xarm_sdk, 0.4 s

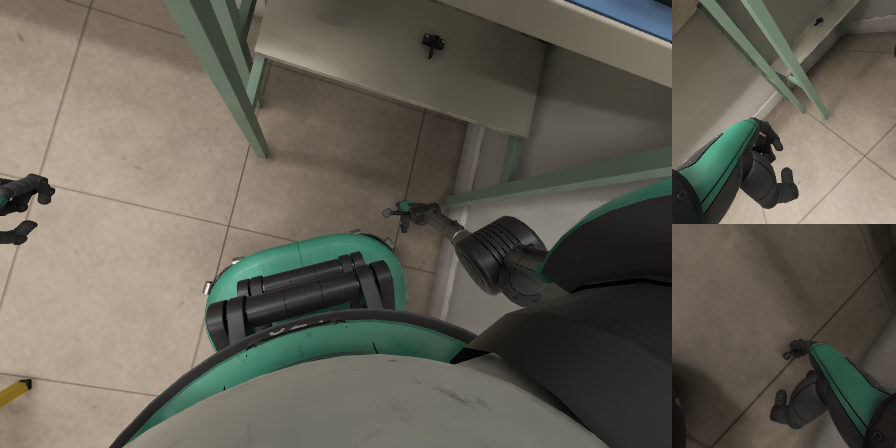R 203 -372 51, -57 1 -82, 78 -29 -55, 82, tips 18 28 107, 24 128 112, 4 122 122, -9 40 66, -21 39 60. L 379 368 479, 0 0 -100, -77 64 -1, 16, tips 17 -25 106, 17 -69 108, 7 -44 74, -10 -40 66, -21 -39 59. Base. Head -15 59. Camera 262 -17 942, -1 -14 -99, -22 -97 13
right.set_servo_cartesian([203.1, -372.1, 50.7, -146.1, 9.0, 75.4])
right.set_gripper_position(724)
right.move_thumb(17.7, 27.9, 106.7)
right.move_index(24.1, 127.6, 112.3)
right.move_middle(3.8, 121.7, 122.4)
right.move_ring(-9.5, 39.8, 65.8)
right.move_little(-21.4, 39.3, 59.8)
left.set_servo_cartesian([378.8, 368.1, 479.4, -179.7, 0.0, -129.9])
left.set_gripper_position(139)
left.move_thumb(17.2, -25.5, 106.1)
left.move_index(17.0, -68.6, 107.6)
left.move_middle(6.5, -43.8, 74.0)
left.move_ring(-9.9, -39.9, 66.1)
left.move_little(-21.3, -39.2, 59.5)
base.move(0.0, 0.0, 0.0)
head.move(-15.0, 58.7)

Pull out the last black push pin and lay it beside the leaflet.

right.set_servo_cartesian([202.1, -371.6, 50.7, -145.7, 9.0, 75.5])
right.set_gripper_position(768)
right.move_thumb(16.8, 28.1, 106.7)
right.move_index(24.2, 127.6, 112.2)
right.move_middle(4.6, 131.6, 118.0)
right.move_ring(-9.5, 39.7, 65.7)
right.move_little(-21.3, 39.3, 59.9)
left.set_servo_cartesian([379.0, 367.9, 479.7, -179.7, 0.0, -129.9])
left.set_gripper_position(138)
left.move_thumb(17.1, -25.7, 106.1)
left.move_index(17.0, -68.5, 107.6)
left.move_middle(6.5, -43.8, 73.4)
left.move_ring(-10.0, -39.8, 66.1)
left.move_little(-21.0, -39.2, 59.5)
base.move(-0.1, 0.0, 0.0)
